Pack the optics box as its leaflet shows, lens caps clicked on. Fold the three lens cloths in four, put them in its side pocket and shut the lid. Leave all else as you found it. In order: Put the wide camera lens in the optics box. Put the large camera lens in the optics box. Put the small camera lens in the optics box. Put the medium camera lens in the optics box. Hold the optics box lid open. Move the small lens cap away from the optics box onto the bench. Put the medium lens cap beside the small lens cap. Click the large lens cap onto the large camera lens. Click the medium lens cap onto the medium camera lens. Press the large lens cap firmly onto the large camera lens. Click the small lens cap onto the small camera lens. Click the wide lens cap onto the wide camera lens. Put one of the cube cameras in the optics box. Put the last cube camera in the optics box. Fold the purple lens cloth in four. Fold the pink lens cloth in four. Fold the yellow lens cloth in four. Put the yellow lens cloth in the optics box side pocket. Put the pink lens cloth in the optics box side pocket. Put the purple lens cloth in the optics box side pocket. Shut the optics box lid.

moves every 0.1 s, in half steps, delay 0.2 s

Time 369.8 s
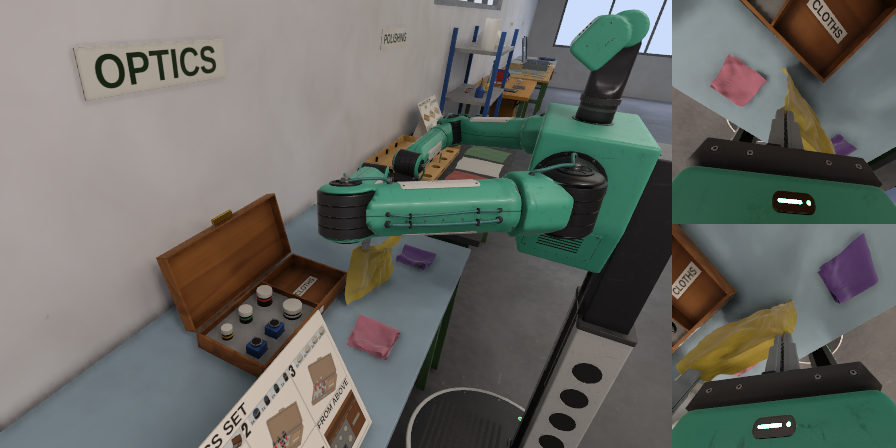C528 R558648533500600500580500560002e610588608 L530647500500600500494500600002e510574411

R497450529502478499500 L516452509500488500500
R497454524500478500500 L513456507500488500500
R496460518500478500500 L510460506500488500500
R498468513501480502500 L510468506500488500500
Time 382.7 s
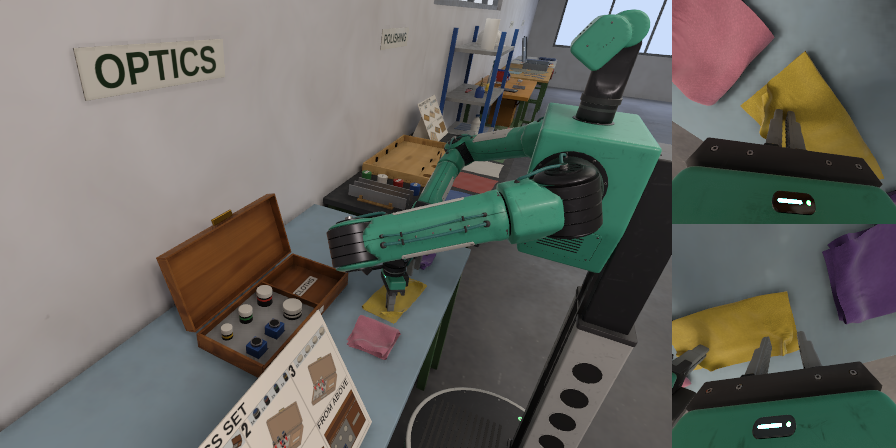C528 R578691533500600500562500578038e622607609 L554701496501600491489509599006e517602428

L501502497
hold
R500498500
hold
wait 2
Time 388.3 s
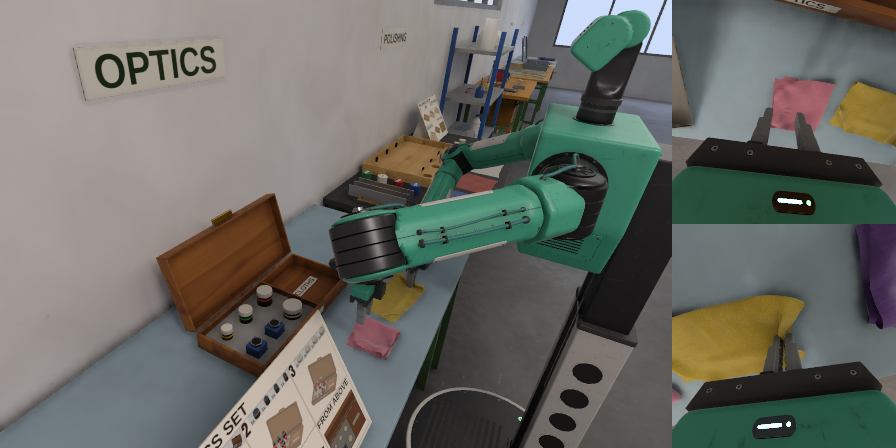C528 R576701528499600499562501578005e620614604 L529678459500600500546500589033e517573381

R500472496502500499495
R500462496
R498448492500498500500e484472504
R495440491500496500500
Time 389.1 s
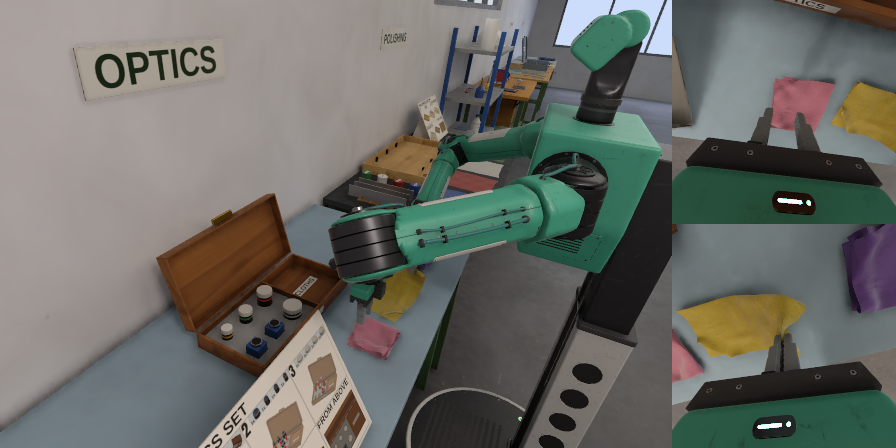C528 R574684525500600500560500580002e615606605 L529678459500600500546500589033e517573381

hold
hold
hold
hold
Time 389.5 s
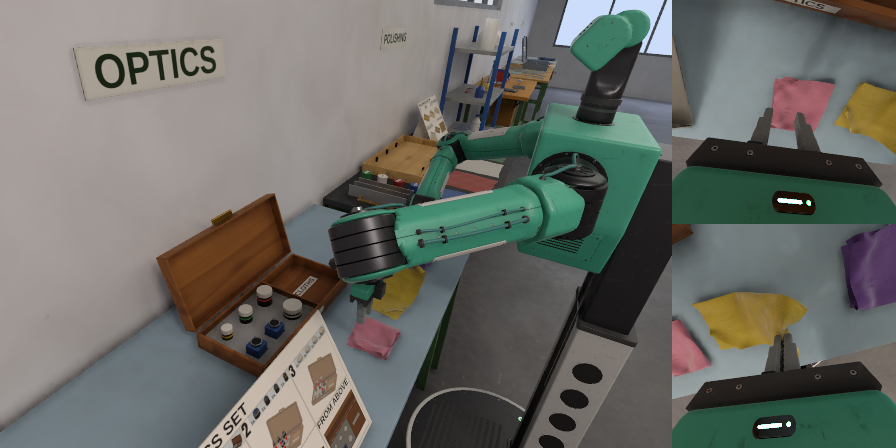C528 R573680524500600500559500580002e613604605 L529678459500600500546500589033e517573381

hold
R503500501
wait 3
R493470486500498500500
R483440473500496500500
R481428472502494499500
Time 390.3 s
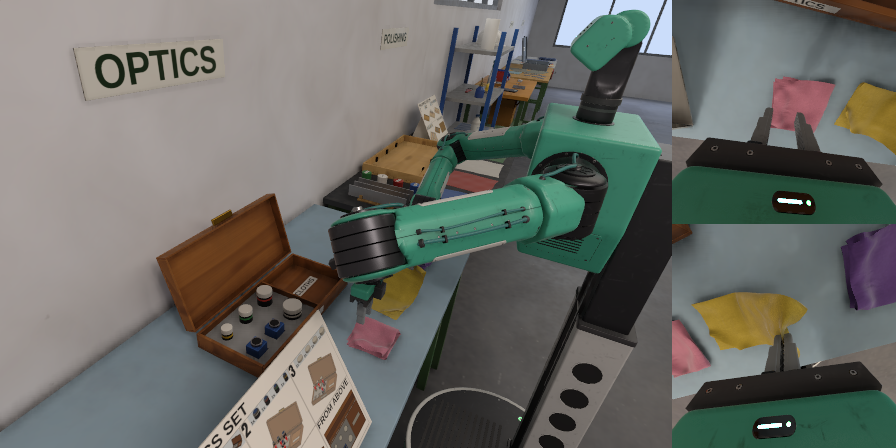C528 R573680524500600500559500580002e614604605 L529678459500600500546500589033e517573381

R483428477500494500500
R488426486500494500500
R493426495500492500500
R500432504500492500500
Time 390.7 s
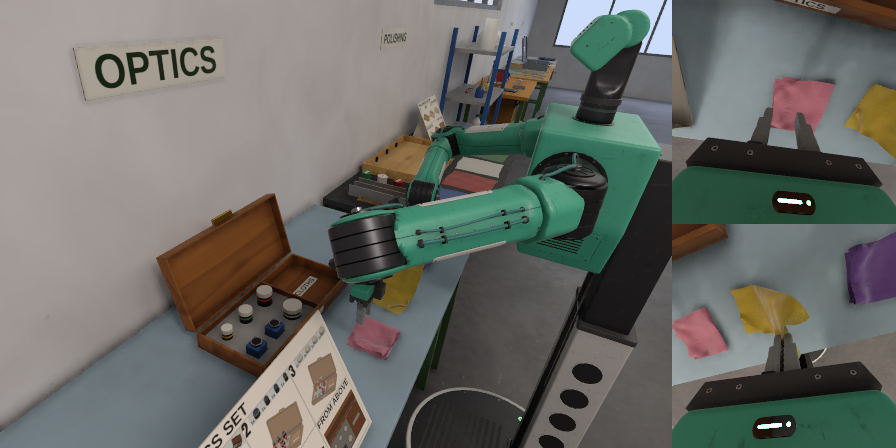C528 R569665518500600500556500583002e607598603 L529678459500600500546500589033e517573381

R507440512500494500500
R511452526500494500500
R520462537500494500500
R523472544500494500500
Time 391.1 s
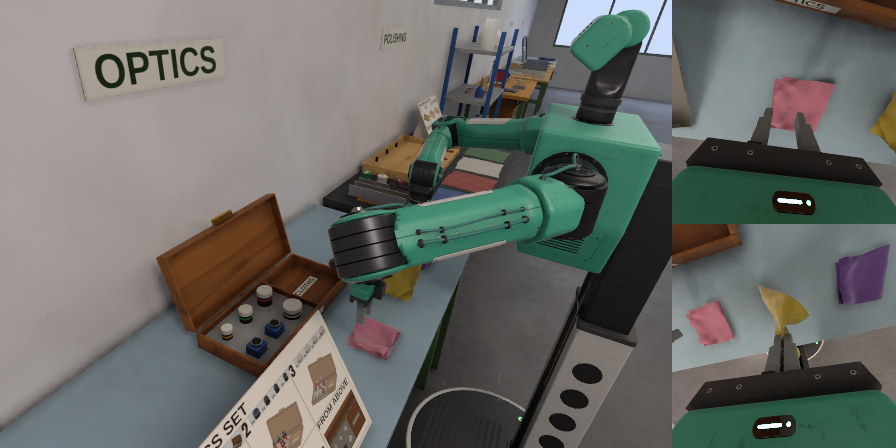C528 R569650520500600500551500586002e605589604 L529678459500600500546500589033e517573381

R524480546500494500500
R522486542500496500500
R520494534500496500500
R516498526
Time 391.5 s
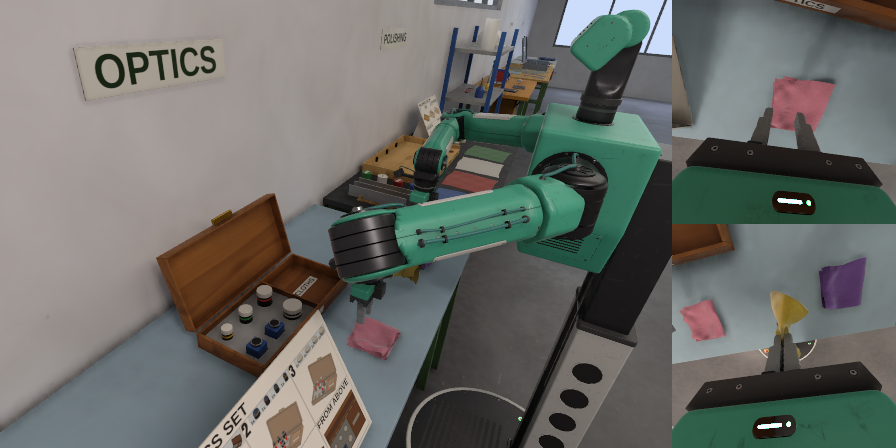C528 R573645530500600500548500588002e613584611 L529678459500600500546500589033e517573381

R511498517
R506498508
hold
hold
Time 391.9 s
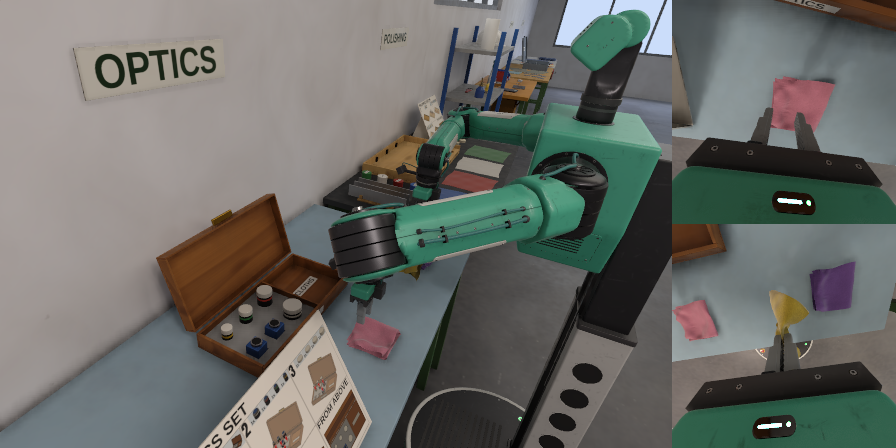C528 R576644535500600500546500589002e620583616 L529678459500600500546500589033e517573381

hold
R503500501
hold
hold
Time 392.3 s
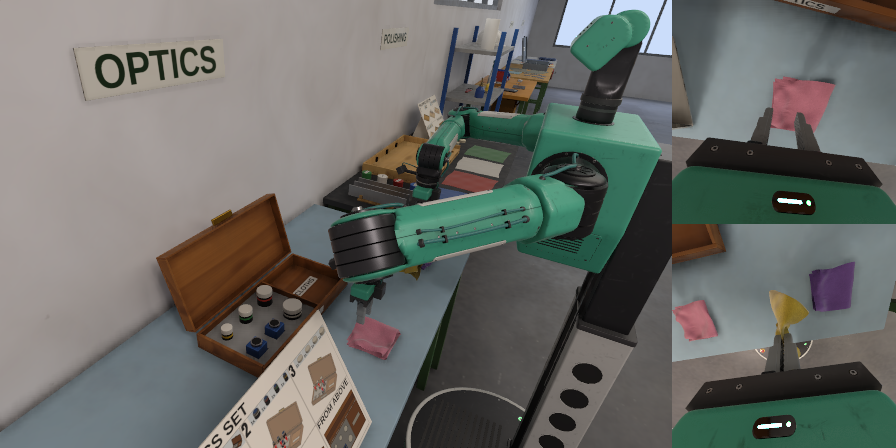C528 R576644535500600500546500589002e620583616 L529678459500600500546500589033e517573381

hold
hold
hold
hold
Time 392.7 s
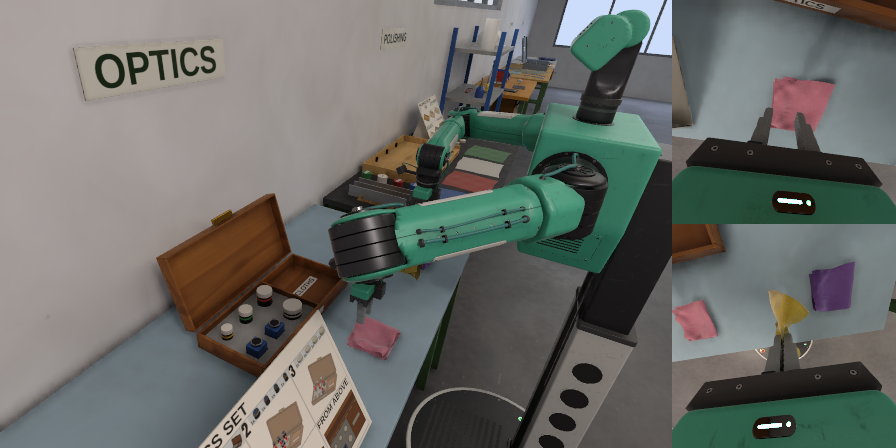C528 R576645535500600500546500589002e620583616 L529678459500600500546500589033e517573381

hold
hold
hold
hold
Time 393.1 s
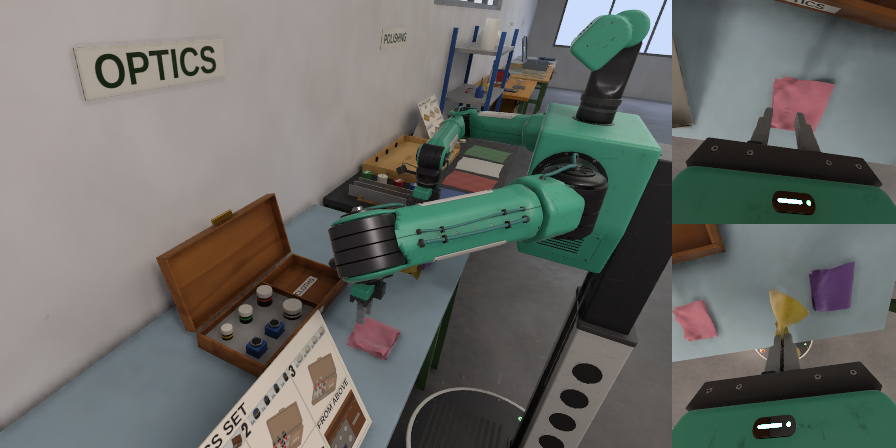C528 R576645535500600500546500589002e620583616 L529678459500600500546500589033e517573381

hold
hold
hold
hold
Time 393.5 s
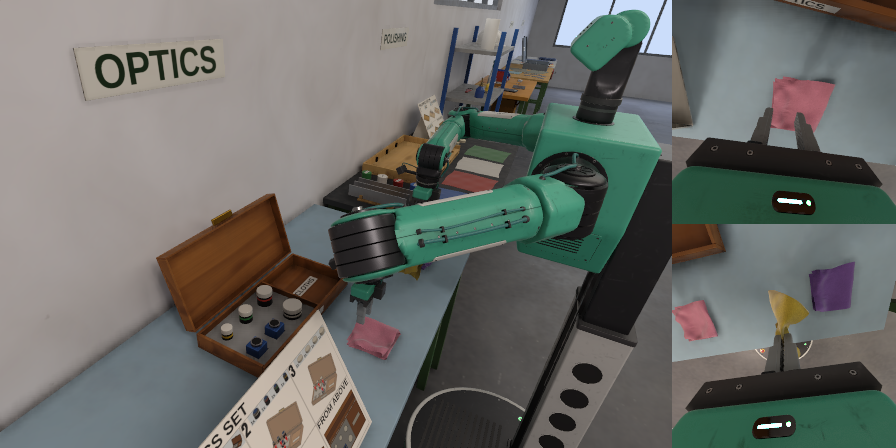C528 R576645535500600500546500589002e620583616 L529678459500600500546500589033e517573381

hold
hold
hold
hold
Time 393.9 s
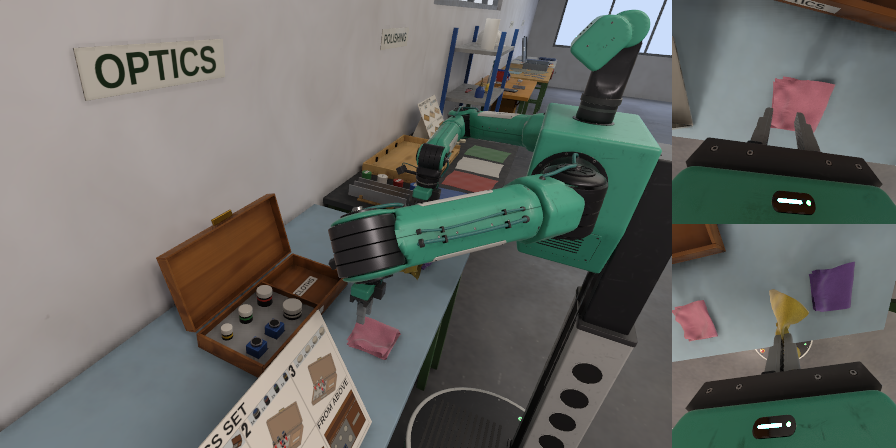C528 R576645535500600500546500589002e620583616 L529678459500600500546500589033e517573381

hold
hold
hold
R499514494
R494530485
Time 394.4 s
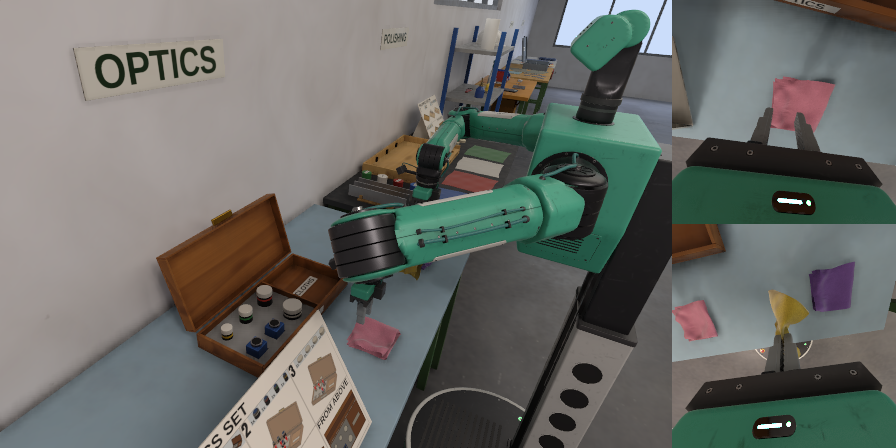C528 R576645535500600500546500589002e620583616 L529678459500600500546500589033e517573381

R488532473
R483528464
R479526457
R478524455
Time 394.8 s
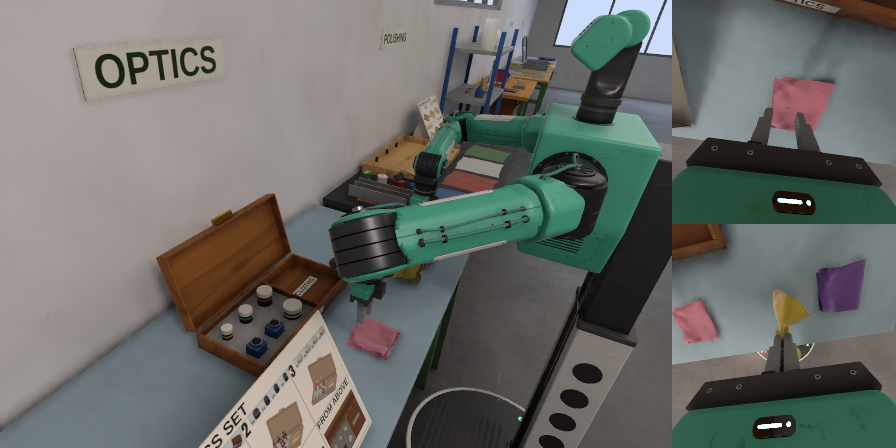C528 R573650530500600500546500589002e616586613 L529678459500600500546500589033e517573381

R478528455
R480534454
R478540455
R478544455
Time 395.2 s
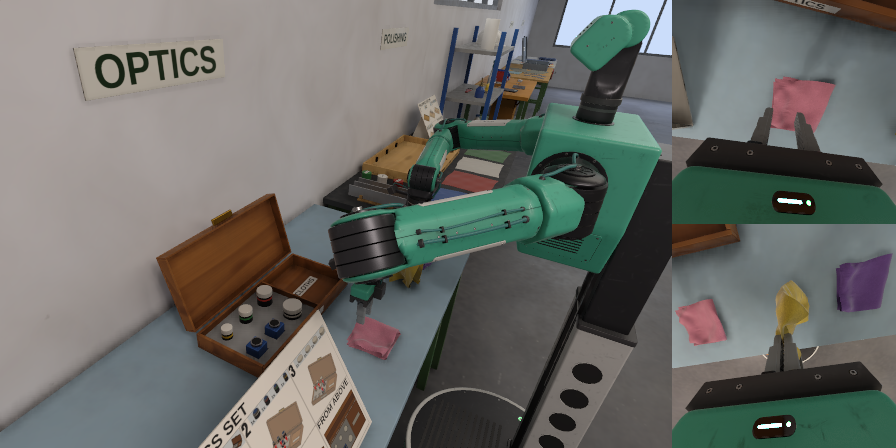C528 R568657520501600500546500589002e607591605 L529678459500600500546500589033e517573381

R478546455
R478546455
R478548455
R479546457
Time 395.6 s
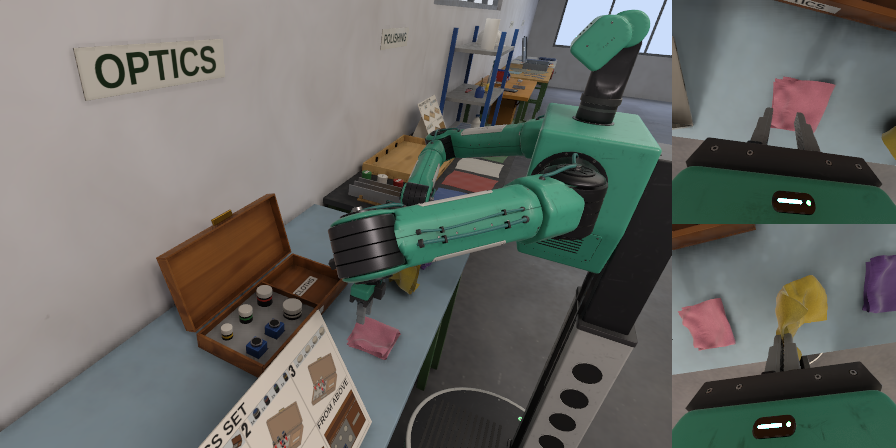C528 R563667510501600500546500589002e600598596 L529678459500600500546500589033e517573381

R480546458
R481544460
R482542462
R485538467
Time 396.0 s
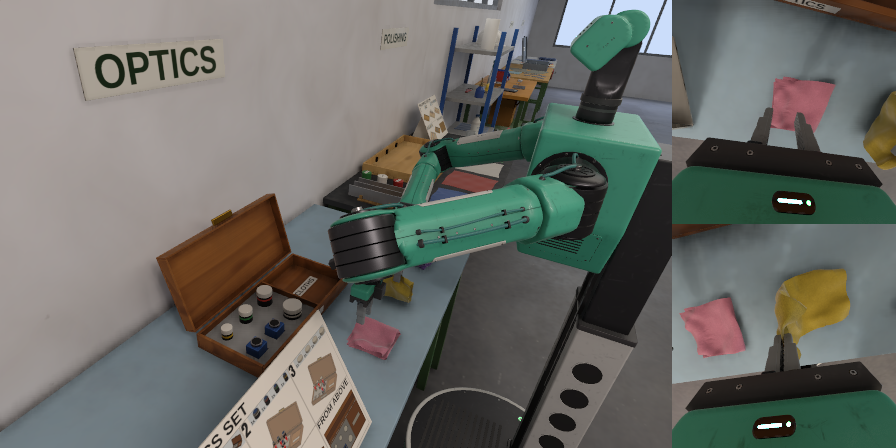C528 R558678500501600500546500589002e594605585 L529678459500600500546500589033e517573381

R489532474
R491524480
R496512488
hold
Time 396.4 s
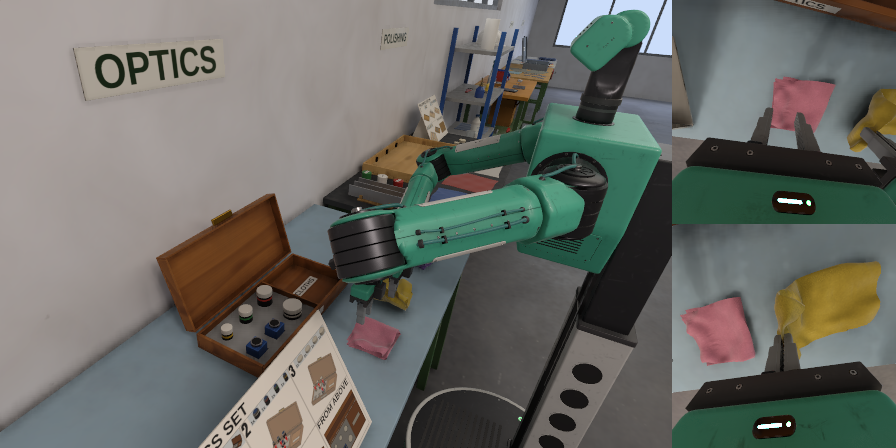C528 R554687494500600500546500589002e591610577 L529678459500600500546500589033e517573381

hold
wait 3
R503496501
hold
hold
